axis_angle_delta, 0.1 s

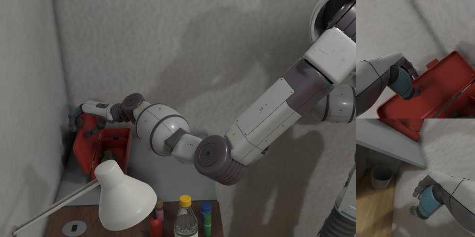R 396 -167 -26, 0 0 -100, 100 9 0, 32, tips 21 32 153, 30 84 155, 6 84 154. L 896 260 153, 56 15 -82, -79 -20 -58, 29, tips 22 -34 153, 30 -84 155, 6 -82 154. Base. Camera -228 1469 1043, 45 -76 -47, -87 -50 -4

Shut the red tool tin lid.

right position: 0.0 0.0 0.0; rotation: 0.15 -0.99 0.05 0.1; gripper: 3.2; thumb: 0.0 -0.1 0.0; index: 0.0 0.1 0.0; middle: 0.0 0.0 0.0
left position: -2.3 -1.4 -0.4; rotation: 0.08 -0.99 0.08 0.2; gripper: 2.8; thumb: 0.0 0.0 0.0; index: 0.0 0.1 0.0; middle: 0.0 0.0 0.0
base: 0.0 0.0 0.0
